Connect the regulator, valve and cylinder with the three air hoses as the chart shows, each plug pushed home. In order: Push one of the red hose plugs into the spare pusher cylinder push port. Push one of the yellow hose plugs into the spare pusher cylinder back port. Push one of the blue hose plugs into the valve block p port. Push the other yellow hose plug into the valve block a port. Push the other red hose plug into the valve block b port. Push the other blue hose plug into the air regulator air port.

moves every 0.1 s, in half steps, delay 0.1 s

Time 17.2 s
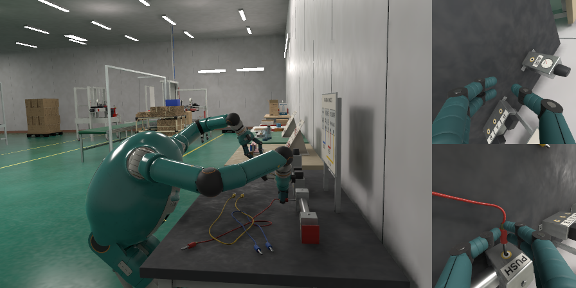C507 R566598600511582556519443580006t500486644i512507646m488511646e495566533 L554574726555583512576445534023t500521645i512480647m488480647e474538775

R504502498
hold
hold
R513502499502500501500
R524502498
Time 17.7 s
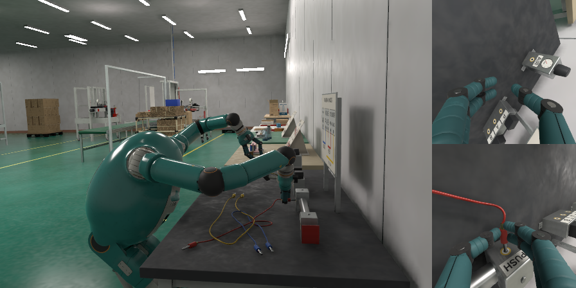C507 R567598599511582556519443580006t500486644i512507646m488511646e495566534 L554574726555583512576445534023t500521645i512480647m488480647e474538775

R531502495
R535504493501500498500
R539504494
R543504492
R536506494
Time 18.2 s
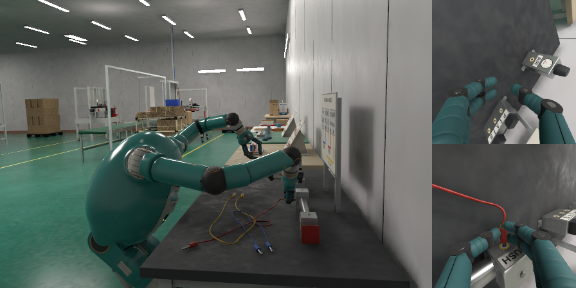C507 R572598599509581557518442579005t500486644i512507646m488511646e499566539 L554574726555583512576445534023t500521645i512480647m488480647e474538775

R531504495
R532506494
R528506496
R514504498e496494495
R497504500e492494484
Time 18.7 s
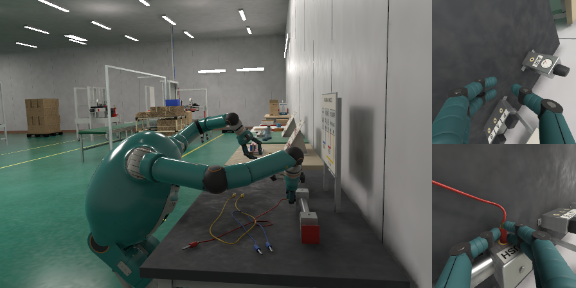C507 R572598599509582557517442580005t500486644i512507646m488511646e499565538 L553574726555583512576445534023t500521645i512480647m488480647e474538775

R496504502
hold
hold
R499504502
hold
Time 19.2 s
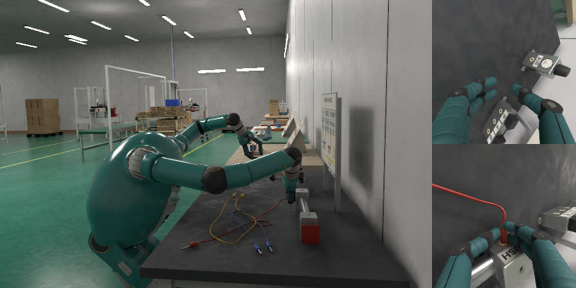C507 R572598599511581557518442579006t500486644i512507646m488511646e498565537 L554574726555583512576445534023t500521645i512480647m488480647e474538775

R500504503t500512495i500492496m500491496
Rt500501499i500504499m500501499
R502504501t500494501i500512501m500508501
Rt500492501i500513501m500509501
Rt500492502i500512502m500509501
R502500501499500502500t500499501i500502501m500504501
R500498503498494499500i500498500
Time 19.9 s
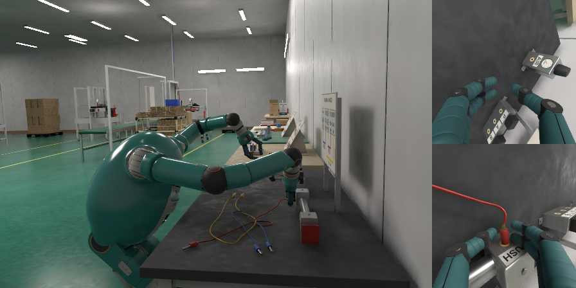C507 R572599599510582557519442580024t500479646i512520647m488519647e498565537 L554574726555583512576445534023t500521645i512480647m488480647e474538775

R500496503498490496500t500505500i500495500m500497501
R499496502t500506500i500494500m500495500
R497498500500498500500t500506500i500494500m500494500
R497500500t500501500i500494500m500493500
Ri500494499m500494499
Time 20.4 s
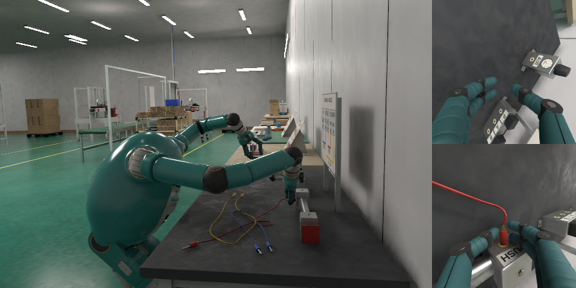C507 R572598599509582557514443581013t500484646i512513647m488515647e498565538 L554574726555583512576445534023t500521645i512480647m488480647e474538775

Rt500499499i500494499m500494499
Ri500494500m500498499
hold
Ri500495500
Ri500499500
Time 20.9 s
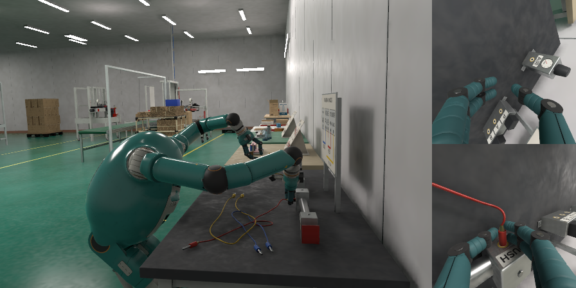C507 R572598599509582557514443581010t500482646i512507647m488511647e498565538 L554574726555583512576445534023t500521645i512480647m488480647e474538775

Rt500512496i500491496m500491497
Rt500523490i500483491m500483493
Rt500530484i500477487m500477489
R508500499i500477487
R515500496
R518500496m500478489
R521500495
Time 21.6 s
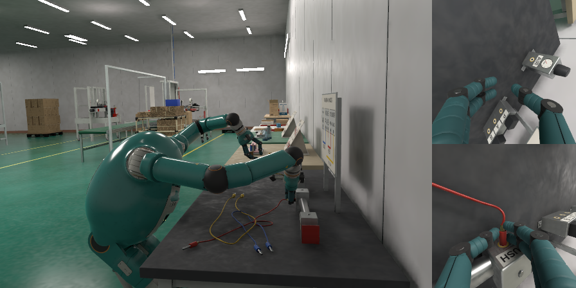C507 R572598599507582557514443581006t500485645i512506647m488509646e499565539 L554574726555583512576445534023t500521645i512480647m488480647e474538775

R526500494
R529500494500502497500
hold
hold
R510500497
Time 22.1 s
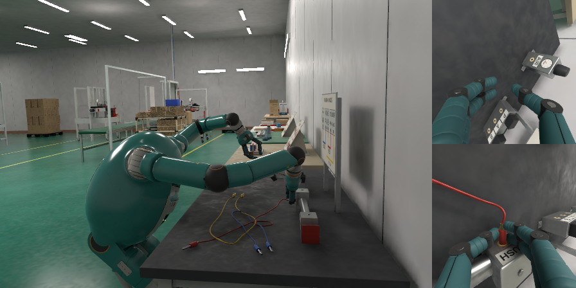C507 R572598599506582557514443581006t500485645i512506647m488509646e500565541 L554574726555583512576445534023t500521645i512480647m488480647e474538775

R496500499
R493500500
hold
hold
R500500500
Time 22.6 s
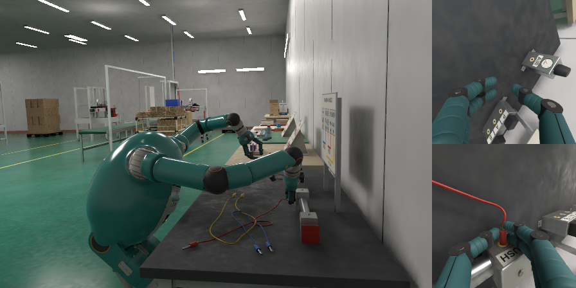C507 R572598599509582557514443581006t500485645i512506647m488509646e499565538 L554574726555583512576445534023t500521645i512480647m488480647e474538775

R503500500
R503500500
R504500498
R510500497
R515502496
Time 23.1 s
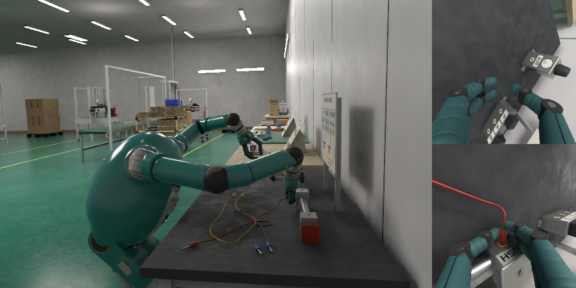C507 R572598599508582557514443581006t500485645i512506647m488509646e499565539 L554574726555583512576445534023t500521645i512480647m488480647e474538775

R518502496
R521500495
R526502494
R532502494
hold
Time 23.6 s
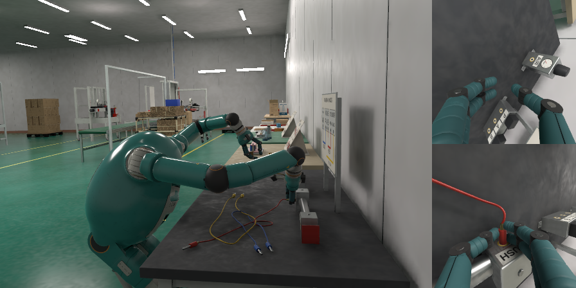C507 R573598599506582557513443581006t500485645i512506647m488509646e501565541 L553574726555583512576445534023t500521645i512480647m488480647e474538775

R528502493
R512500497
R497500498
R496500499
hold
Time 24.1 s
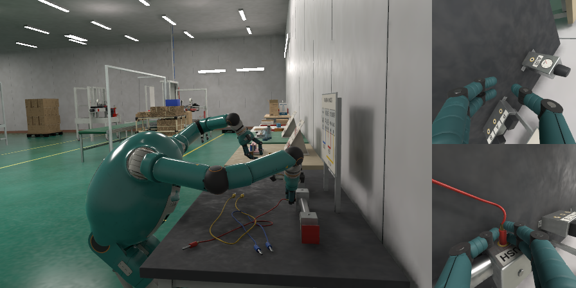C507 R572598599508582556514443581006t500485645i512506647m488509646e499566539 L555574726555583512576445534023t500521645i512480647m488480647e474538775

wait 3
R498500499
hold
hold
R496500499t500525487i500480489m500481490
Rt500513494i500493495m500492495
Rt500499499i500508499m500506499
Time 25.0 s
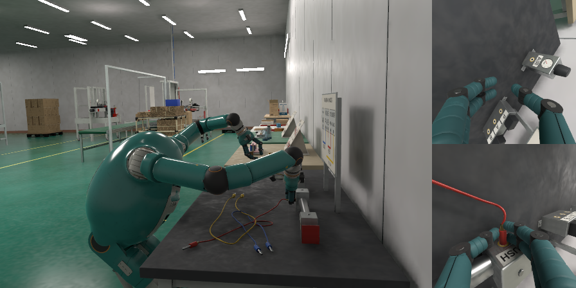C507 R572598599509582557514443581006t500485645i512506646m488510646e499566538 L554574726555583512576445534023t500521645i512480647m488480647e474538775

Rt500494500i500514500m500510500
Rt500493501i500514501m500510501
R496496499t500493501i500510501e496494495
R485486494t500498501i500504501m500503501e489486482
R470470490495500496500i500501500
